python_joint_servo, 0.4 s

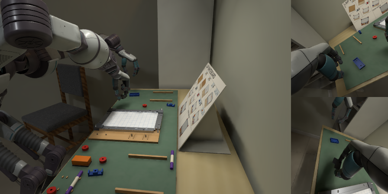R joints 150 21 -116 116 79 -34 39, 618 164 867, 1 0 -100, 44 90 0, 19, tips 21 30 153, 23 85 155, 9 54 83. L joints 152 93 -106 128 72 -68 38, 603 449 927, 1 0 -100, -100 0 -1, 27, tips 22 -34 153, 33 -82 155, 9 -82 155. Torso joints 281. Base. Camera 932 -871 1242, -16 93 -34, 99 16 -4
right.servo_j([2.618, 0.369, -2.025, 2.016, 1.382, -0.585, 0.682])
right.gripper.move(0.019)
right.move_thumb(0.021, 0.030, 0.153)
right.move_index(0.023, 0.085, 0.155)
right.move_middle(0.009, 0.054, 0.083)
left.servo_j([2.651, 1.628, -1.855, 2.233, 1.265, -1.187, 0.664])
left.gripper.move(0.027)
left.move_thumb(0.022, -0.034, 0.153)
left.move_index(0.033, -0.082, 0.155)
left.move_middle(0.009, -0.082, 0.155)
torso.move(0.281)
base.move(0.000, 0.000, 0.000)

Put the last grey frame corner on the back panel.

right.servo_j([2.602, 0.528, -2.024, 2.014, 1.248, -0.746, 0.934])
right.gripper.move(0.004)
right.move_thumb(0.022, 0.041, 0.151)
right.move_index(0.024, 0.075, 0.152)
right.move_middle(0.009, 0.055, 0.078)
left.servo_j([2.652, 1.629, -1.853, 2.233, 1.266, -1.189, 0.663])
left.move_thumb(0.021, -0.034, 0.153)
left.move_middle(0.009, -0.081, 0.154)
torso.move(0.280)
